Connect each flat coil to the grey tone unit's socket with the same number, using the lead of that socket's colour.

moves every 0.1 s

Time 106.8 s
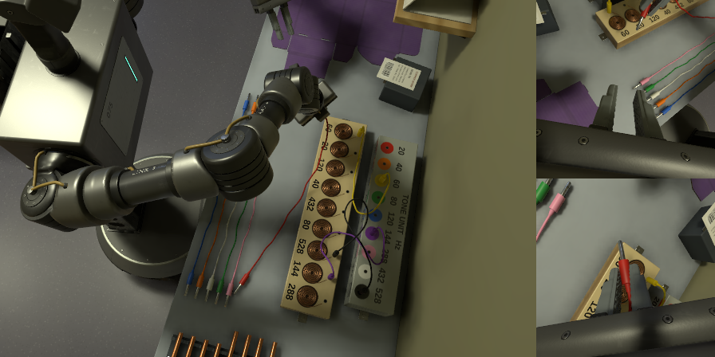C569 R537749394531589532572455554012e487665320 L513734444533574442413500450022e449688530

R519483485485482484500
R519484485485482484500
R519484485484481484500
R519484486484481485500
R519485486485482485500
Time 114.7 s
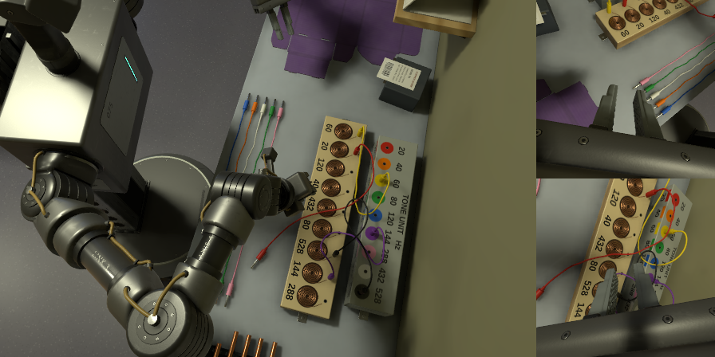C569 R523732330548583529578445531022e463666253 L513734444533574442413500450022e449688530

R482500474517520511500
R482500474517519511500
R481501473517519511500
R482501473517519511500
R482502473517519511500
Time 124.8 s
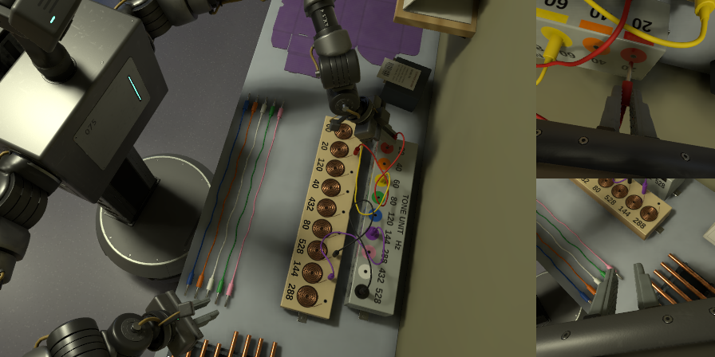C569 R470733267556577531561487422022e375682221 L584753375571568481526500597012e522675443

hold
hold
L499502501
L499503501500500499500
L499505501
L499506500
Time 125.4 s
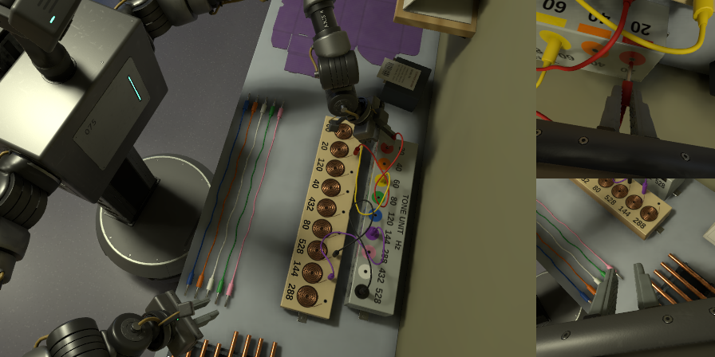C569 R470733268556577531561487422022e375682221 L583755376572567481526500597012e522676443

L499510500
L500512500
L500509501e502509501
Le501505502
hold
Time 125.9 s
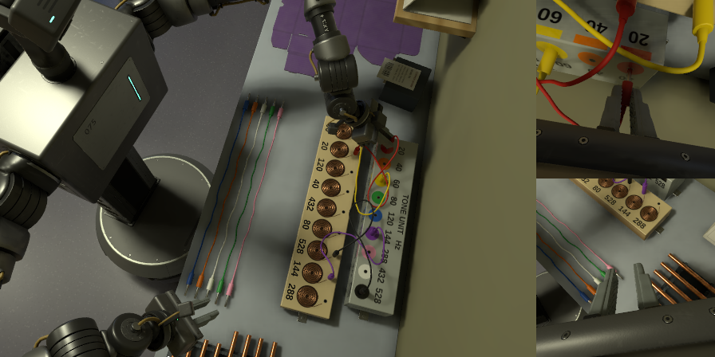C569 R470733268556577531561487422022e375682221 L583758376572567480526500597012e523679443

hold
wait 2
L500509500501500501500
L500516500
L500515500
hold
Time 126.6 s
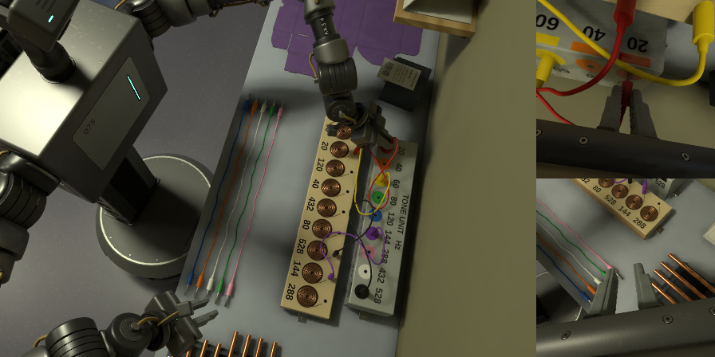C569 R470733268556577531561487422022e375682221 L583760376573566481526500597012e523681442

hold
hold
L500515501
L500521501500500503500
L500521501
hold
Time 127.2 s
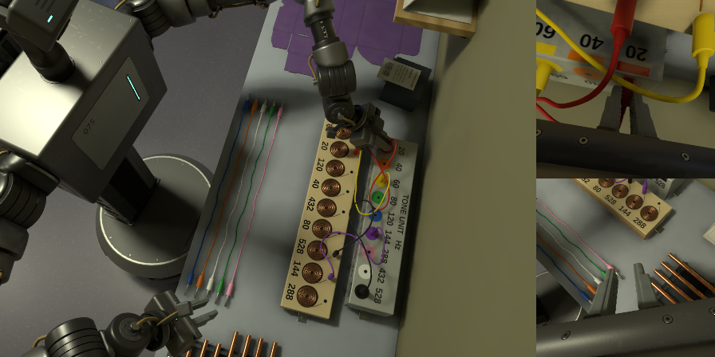C569 R470733268556577531561487422022e375682221 L583763376573566481525500597012e523683442

hold
hold
L500514500
L500516500
hold
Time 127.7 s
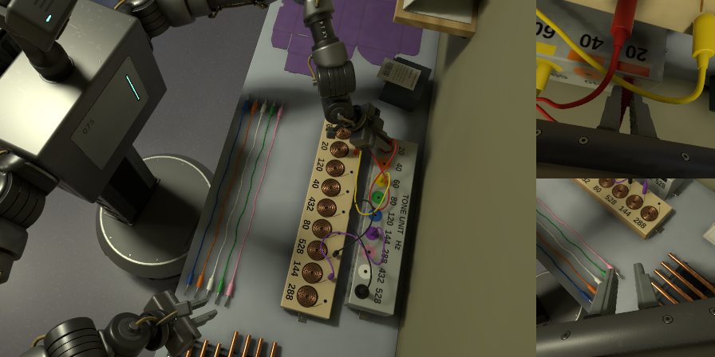C569 R469733268556577531561487422022e375682221 L583763376573565481525500597012e523683442

L500515500
L500507500
L500500500501501503500
L500498500
hold
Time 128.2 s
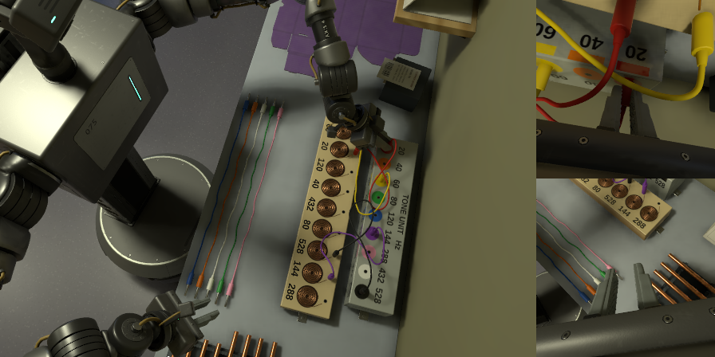C569 R470734267556577531561487422022e375682221 L583763376572567481526500597012e523683442

hold
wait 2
L500499500500500500510
hold
L500500500
L498498501
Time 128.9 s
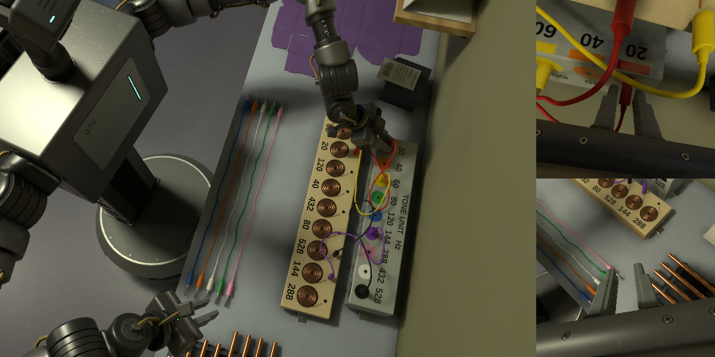C569 R470733268556577531561487422022e375682221 L583762376571567481526500597022e523682442

L490489503
L482474505
L478459505e493472510
L478450506499499501500e490464509
L478447507496494505500e488462509
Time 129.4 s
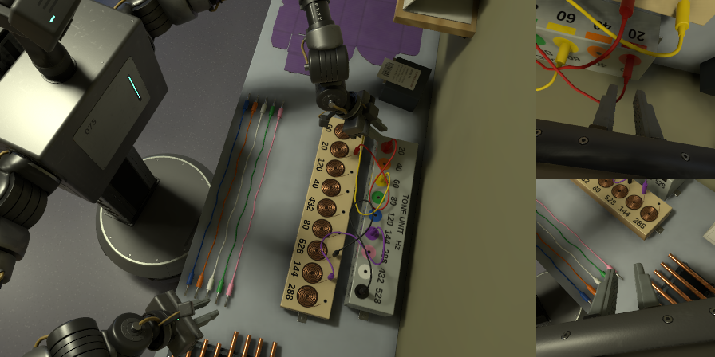C569 R470733268556577531561487422022e375682221 L575748378571567481526501597022e521672446

L477450509492489509500e487464509
L477463510488484513500
L478477511486482516500
L479486510485481517500
L480490509485481517500
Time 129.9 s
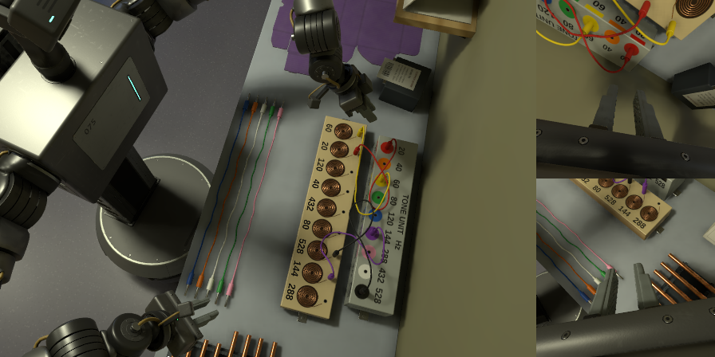C569 R470733267556577531561487422022e375682221 L565732382562577483502520598022e516661452

L480492509485481517500
L480494509485481517500
L480495508485481517500
L480497508485482517500
L480498508486482516500e494503520
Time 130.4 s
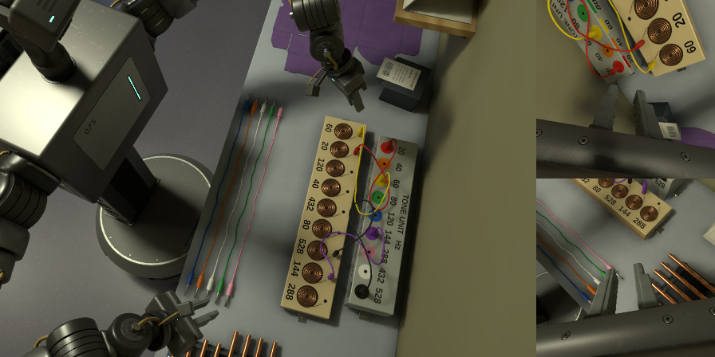C569 R470733268556577531561487422022e375682221 L554728386542588478459541582022e513661461

L480499508486482516500e494505521
L480499507485482516500e493507524
L481501507485482516500
L481502507485481517500
L481503507485481517500
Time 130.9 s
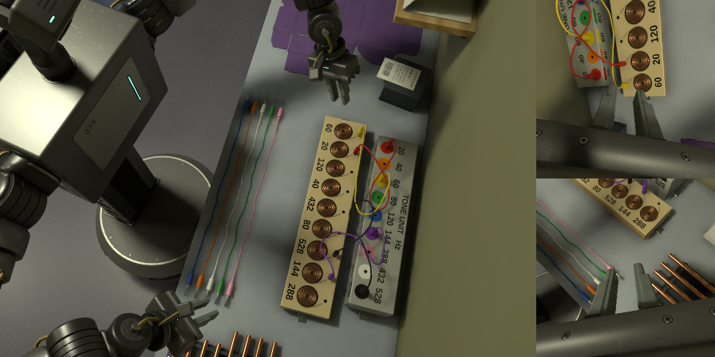C569 R470733268556577531561487422022e375682221 L545728390528590467428542555022e510665472

L481504506485482516500
L481505506485482516500
L482505507485482516500
L481506507485482517500
L481506507485482516500
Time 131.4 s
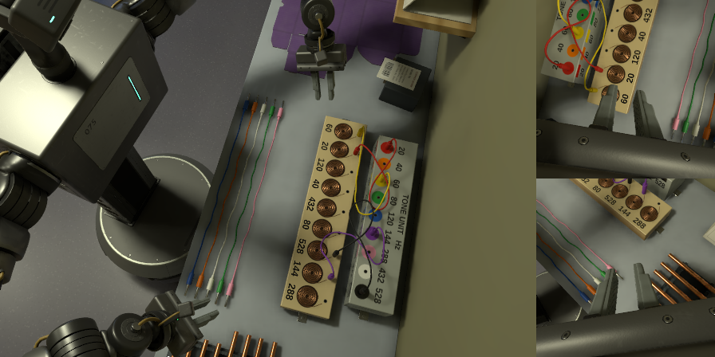C569 R470733267556577531561487422022e375682221 L536730393516586451406528519022e505675487

L482507507485482516500
L482508507485482516500
L483509506486483515500
L488505504490489510500
hold
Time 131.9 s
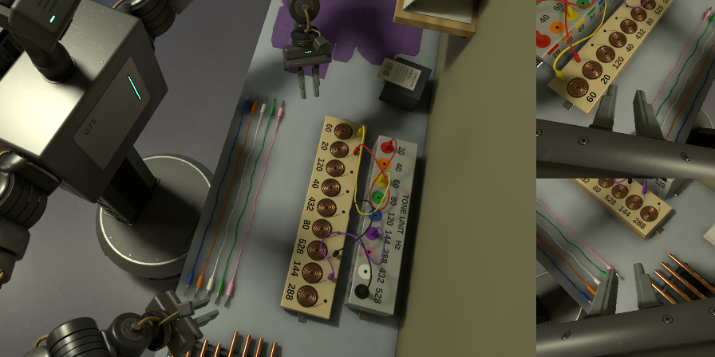C569 R470733268556577531561487422022e375682221 L527734397512575435401501483022e496686500

hold
hold
hold
L489507476502503500500e517491481
L478513451503505500500e534486460
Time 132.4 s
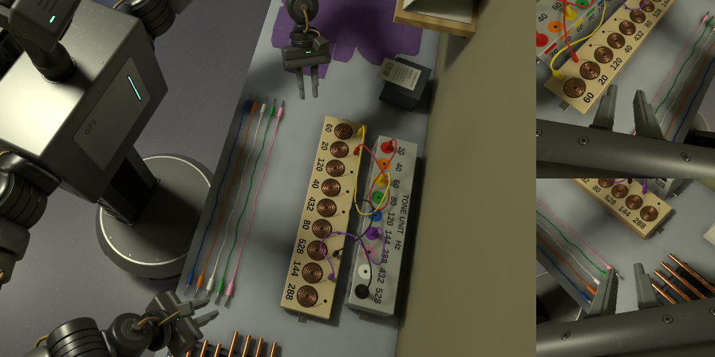C569 R470733268556577531561487422022e375682221 L525735394511575434401500484022e498685498

L471516436504507500500e542482445
L471515435504508500500
L469516437504508500500
L470515438503507500500
L470515438503507500500e527495423
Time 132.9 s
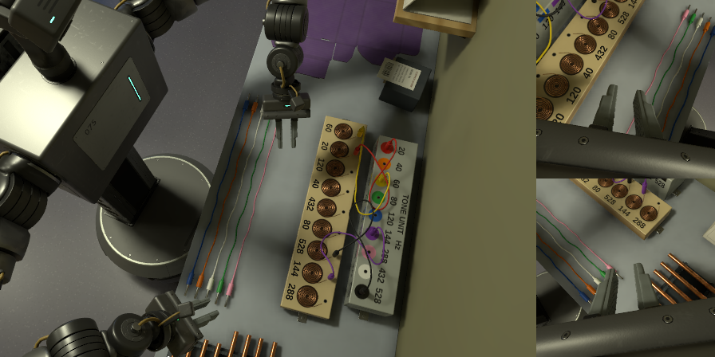C569 R470733268556577531561487422022e375682221 L511743362503579439400501497022e517679465

L471515437503508500500e519495419
L470516437504508500500e513497419
L470516437503508499500e506501419
L470515438503508500500e500503422
L471515439503507500500
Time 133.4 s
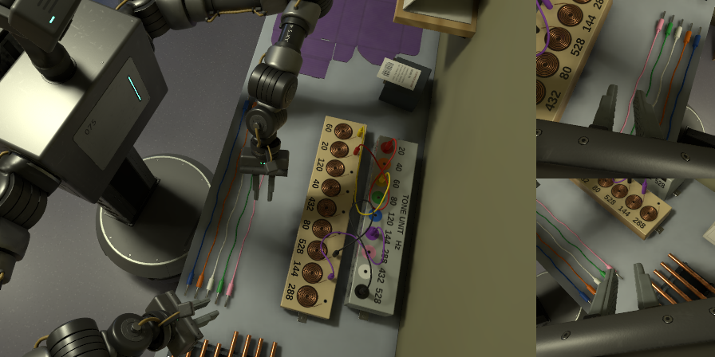C569 R470733267556577531561487422022e375682221 L497751334496582443400501509022e523678425

L471515438503507500500
L471516438503507499500
L472517438503507499500e477509431
L474521440503506500500e472511434
L477528442502505500500
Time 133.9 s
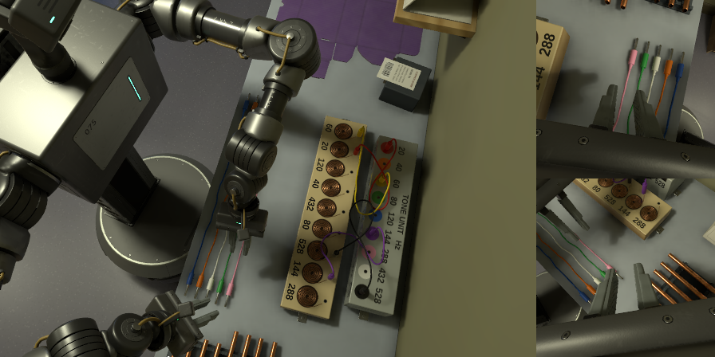C569 R470733267556577531561487422022e375682221 L481760300489586450403500522022e513683389

L481533448501504500500
L490523468
L498510488
hold
hold
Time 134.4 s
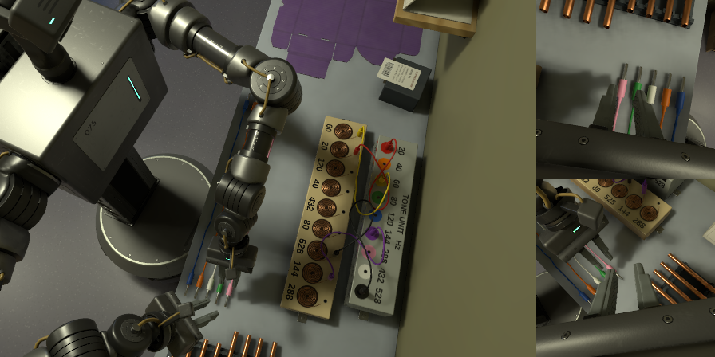C569 R470733267556577531561487422022e375682221 L476769285487587452403500526022e505690375

hold
hold
L500511496494500501500
L501521493488500503500
L502526493487499503500
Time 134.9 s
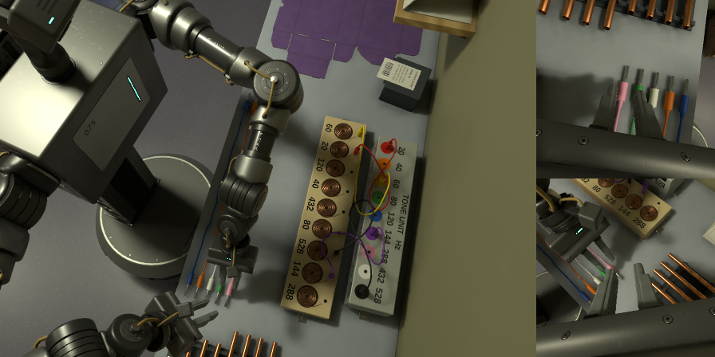C569 R470733267556577531561487422022e375682221 L476773284485582445403500526022e507696377

L503523494488499503500e508532514
L500518496492500502500
L500514498496500501500
L499512500
L500511500
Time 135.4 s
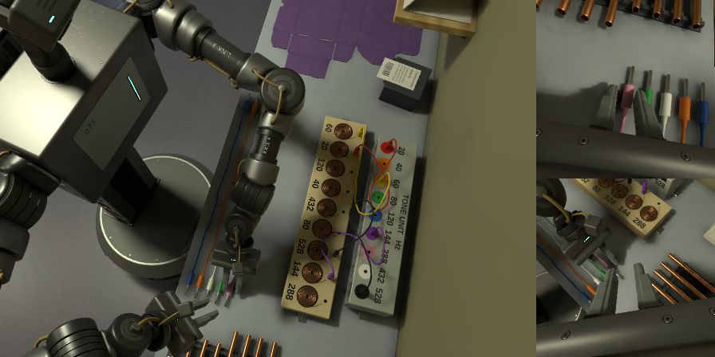C569 R470733267556577531561487422022e375682221 L476782282483575436403500525022e509707381

hold
L500502500
hold
hold
L500502500500500500478
hold
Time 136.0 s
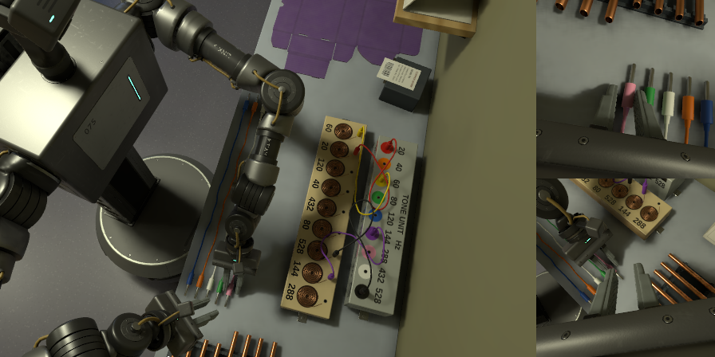C569 R470733268556577531561487422022e375682221 L476784282483575436403500525022e509709381

hold
hold
L502492500500500499500
L503474500500500498500
L509458501500502493500e504463501
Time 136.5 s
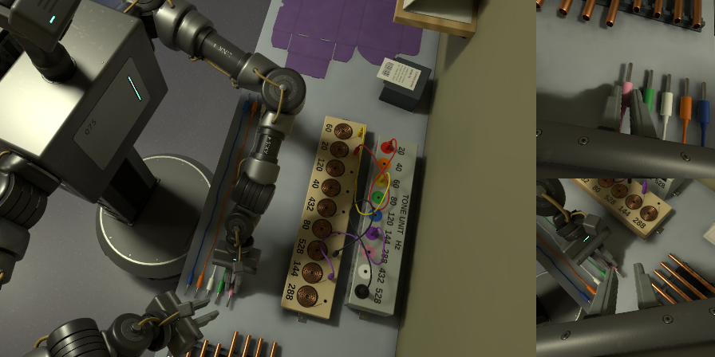C569 R470734267556577531561487422022e375682221 L477780282484575435403501525012e510706382

L518456504500504485500e502453500
L527462506500506478500e500452501
L532470507500508474500
L534477507500509473500
L535479507500509472500
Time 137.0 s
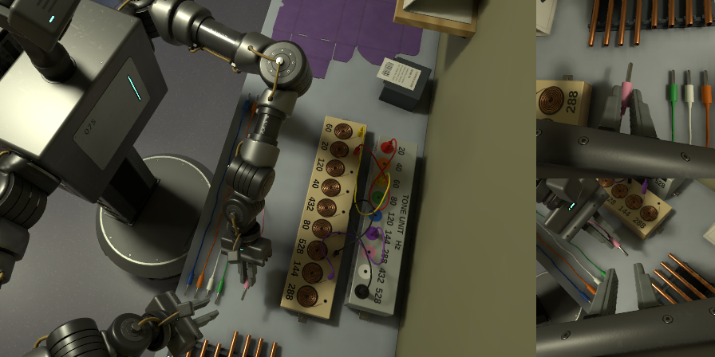C569 R470733267556577531561487422022e375682221 L490762285504576436413535535012e510685383

L535479507501509472500
L535479508502510473500e494470501
L535480508504510474500
L536480508505511474500
L537480508506511474500
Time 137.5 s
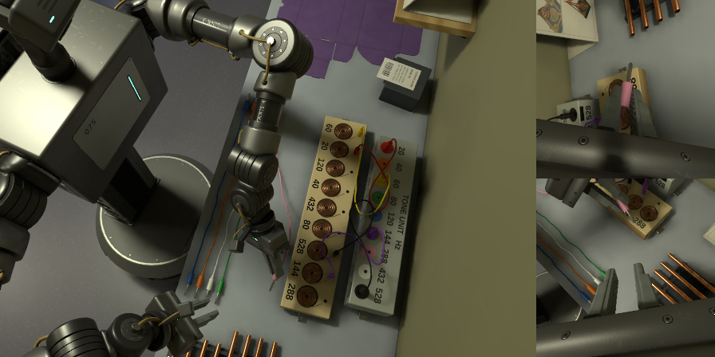C569 R470733267556577531561487422022e375682221 L507752288528571436446567551012e507671384

L537480508507512474500
L537481508508512475500
L537481509510513476500e493479503
L537482509511513477500
L537482509513513477500e497487505
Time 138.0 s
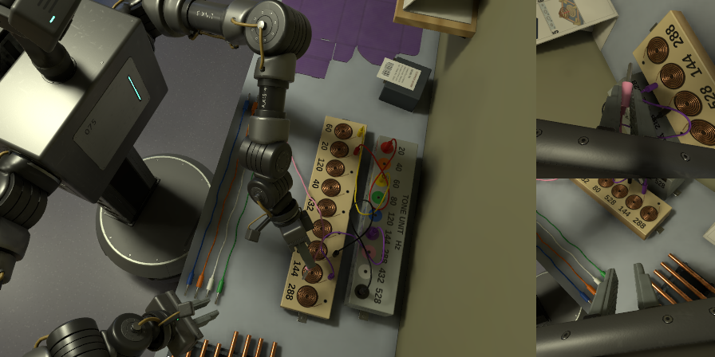C569 R470733267556577531561487422022e375682221 L526743292543566438490572569012e505661387

L537484510515512479500e500493506
L537486510517512480500e502497506
L537487510518512481500e503500505
L537488510519512481500e502502502
L536489511520511482500e499501498
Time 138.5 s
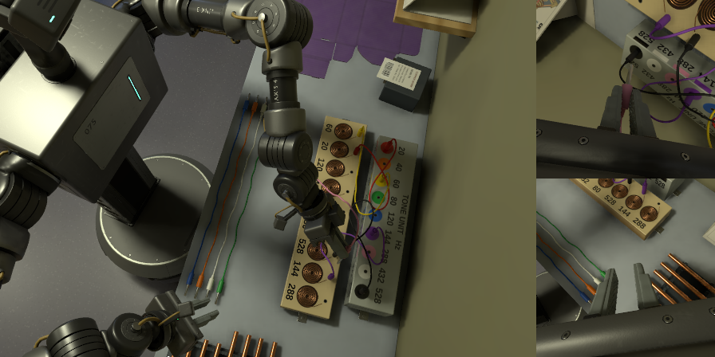C569 R470733268556577531561487422022e375682221 L545735297553566447528546584012e506659389

L535490511521510483500e496501493
L535496510522509484500e496506489
L534508510522509485500e499515486
L528526509519507488500e505529488
L517543506511504493500e511540493
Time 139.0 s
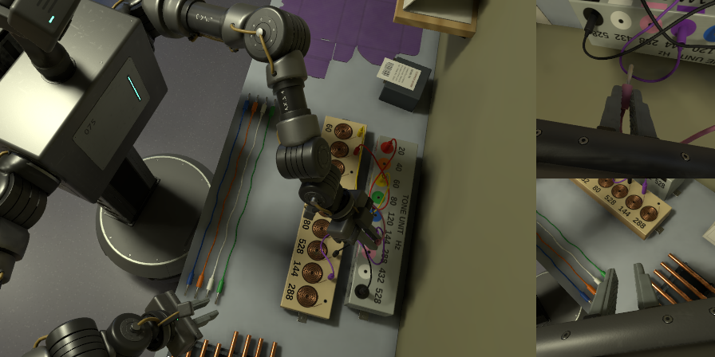C569 R470733267556577531561487422022e375682221 L560735302563567460548508588012e505665384

L507547503505502497500e512541497
L502535501
L500519500
L499508500
hold
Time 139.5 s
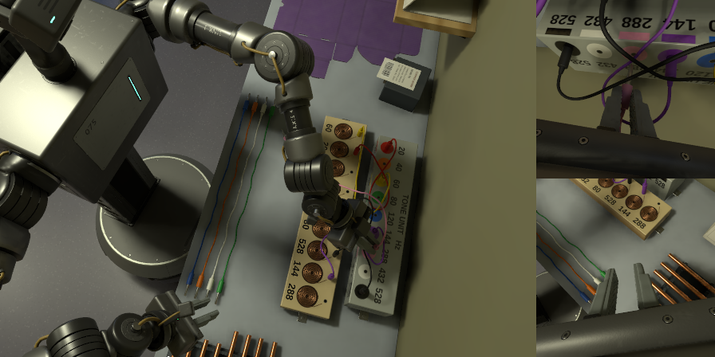C569 R470733268556577531561487422022e375682221 L564752303564567463550499587012e509678383

hold
hold
hold
L500501502
L501503502499500500500
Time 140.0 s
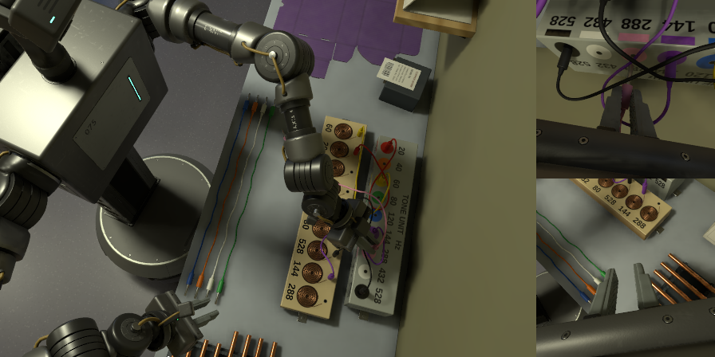C569 R470733267556577531561487422022e375682221 L564753303564567463550499586012e509678383

L501507502
L501509501
L500512501
L500512500
L499509500
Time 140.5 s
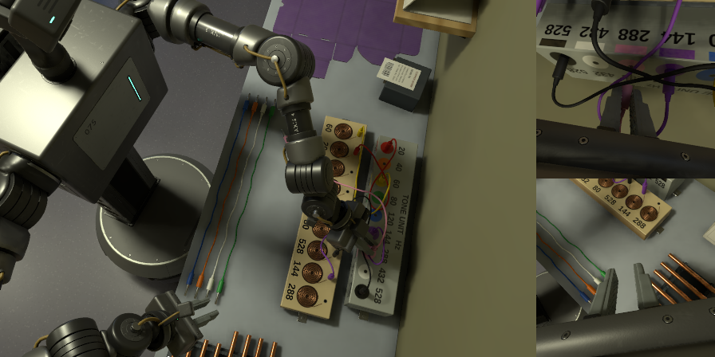C569 R470733267556577531561487422022e375682221 L564758303565566462550500586012e510681383

hold
hold
hold
hold
L500507501
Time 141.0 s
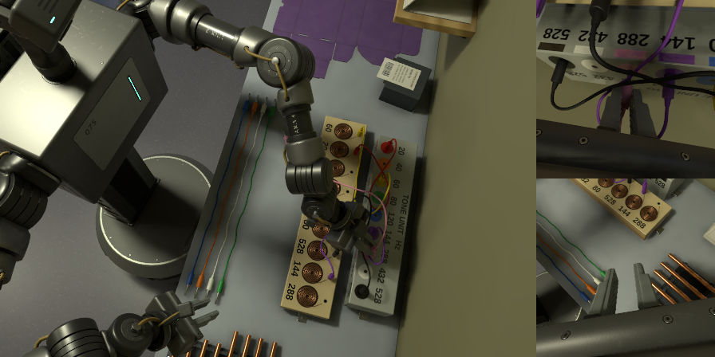C569 R470733267556577531561487422022e375682221 L564759303564566462550500586012e510682383

L500514501
L500513502
hold
hold
hold
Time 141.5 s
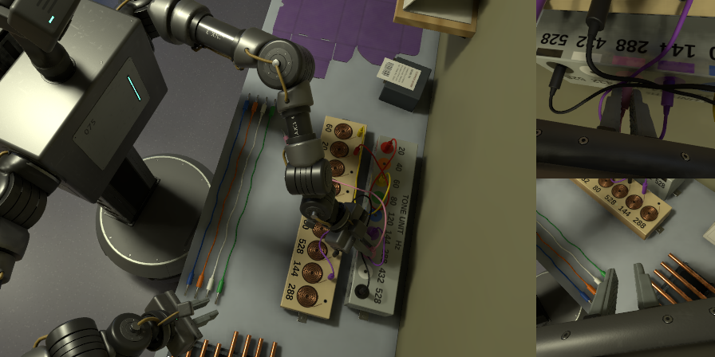C569 R470733268556577531561487422022e375682221 L564761303565565462550501586012e510684383

hold
L500513501502500502500
L500518501e502516501
L501519501e503518501
L501518501
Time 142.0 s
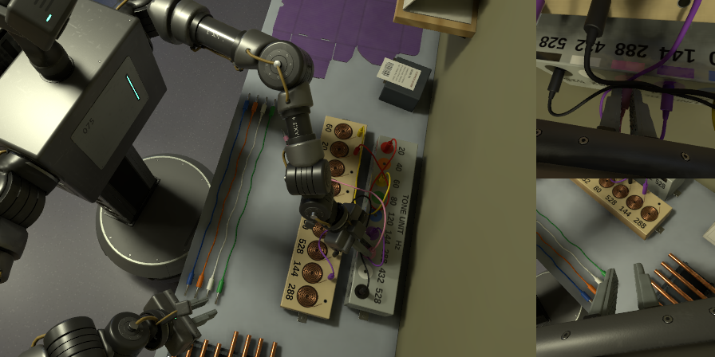C569 R470733268556577531561487422022e375682221 L564763303566565462550501587012e511687384

hold
hold
hold
hold
L501513501
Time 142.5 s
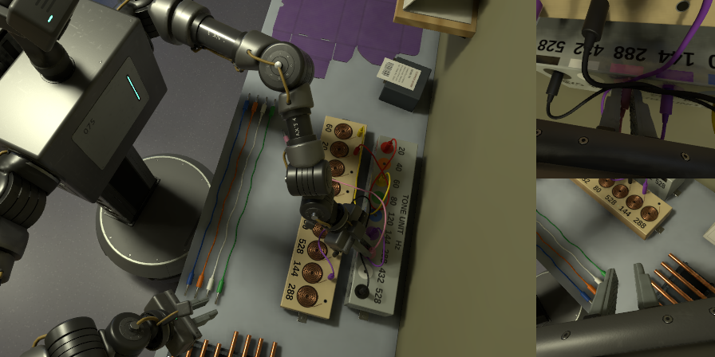C569 R470733268556577531561487422022e375682221 L564763303565565462550500587013e511688384

L501514501502500503500
L501515501
L501512501
L501504501502500502500
L500497501
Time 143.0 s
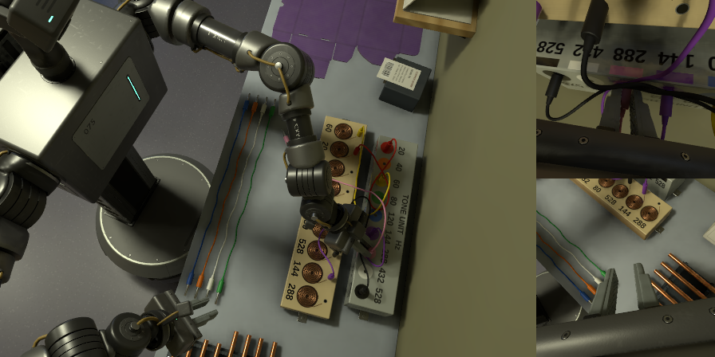C569 R470733268556577531561487422022e375682221 L564764303565566462550500587013e511688384

L500495501501500502500
hold
hold
hold
hold
L500495500500500499510
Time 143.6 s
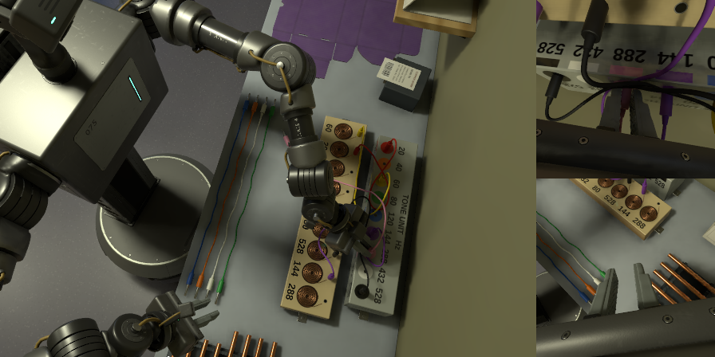C569 R471733267556577531561487422022e375682221 L564764303564567463550500586013e511687384

L500496501
hold
L497499502
L491490504
L485476508
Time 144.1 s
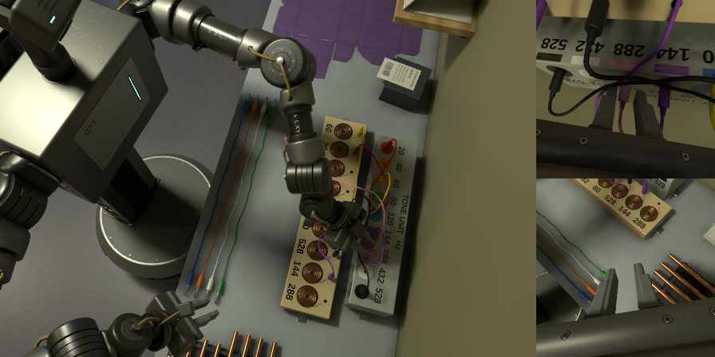C569 R471733267556577531561487422022e375682221 L562760304564567463550500586022e511685385

L481459511
L481450513499499501500
L482447519496494505500e499459520
L484452528493489510500e500461525
L485464534491485515500e504471531
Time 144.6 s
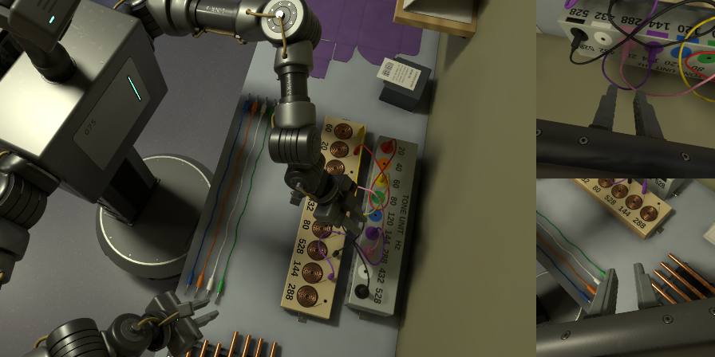C569 R470733267556577531561487422022e375682221 L554738312563568464544507590023e512667395

L487477537489482517500
L489486537488481518500
L489491536488480518500
L489493536488480518500
L488494536488480518500
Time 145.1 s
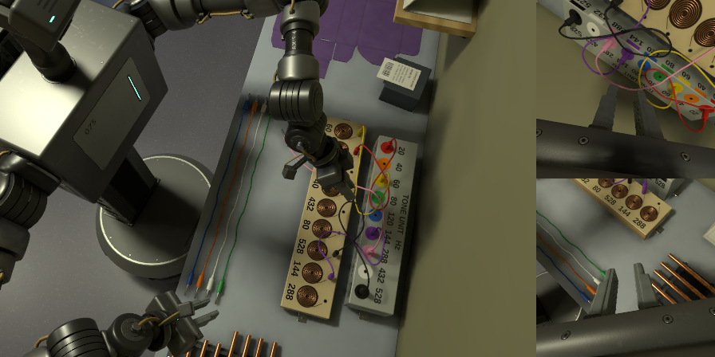C569 R470733267556577531561487422022e375682221 L547730332551579467504536593023e516662412

L489495536488481519500
L489496536488481519500
L489498536488480519500
L488499535488480518500
L488500534488481518500e501505543
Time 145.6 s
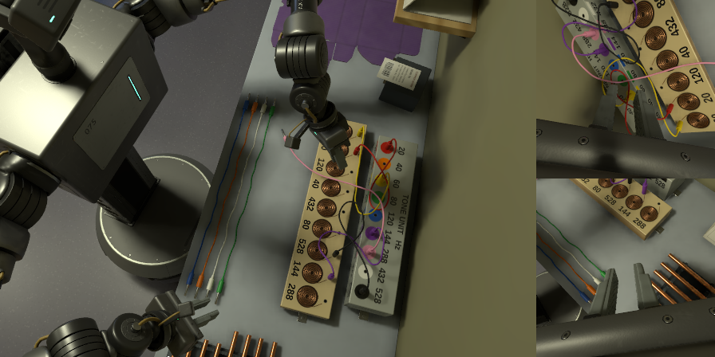C569 R470733267556577531561487422022e375682221 L542728349537586464461549578023e519664432

L489500534488481518500e500508544
L489501534488481518500e499512545
L489502533488481518500e498516546
L489503533488481518500e495516546
L489503532488481517500e492516547
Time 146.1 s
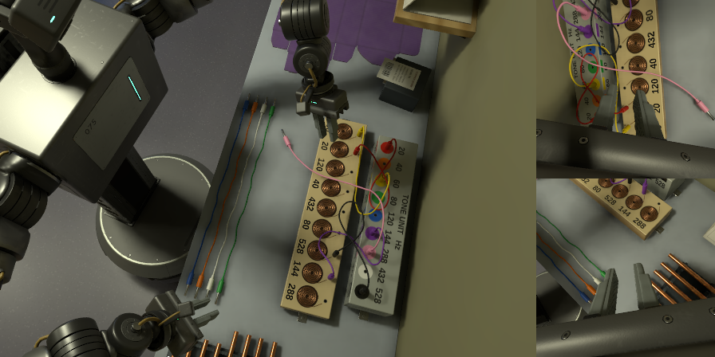C569 R470733268556577531561487422022e375682221 L537729364525587457428546551023e518670455

L489504533488481517500
L489504533488482517500
L489505533488482518500
L490506533488481518500
L490507533488481518500
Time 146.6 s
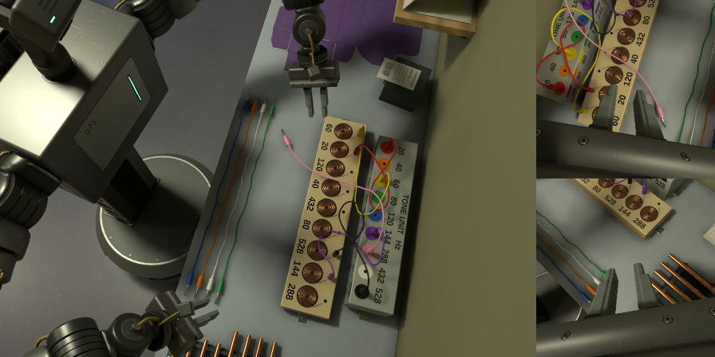C569 R470733268556577531561487422022e375682221 L531731381515582445405527515023e511680479

L490507533488481517500
L490508534488481517500
L490508533488483516500
L494506522492489511500
L497503509
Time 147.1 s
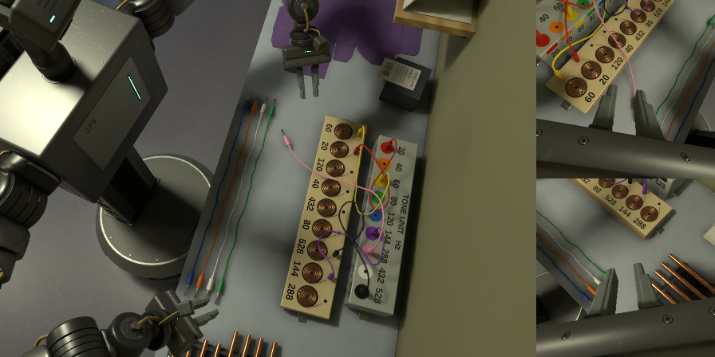C569 R470733268556577531561487422022e375682221 L527735397512574434401500483023e497690499

hold
hold
hold
B500500505
B500500519
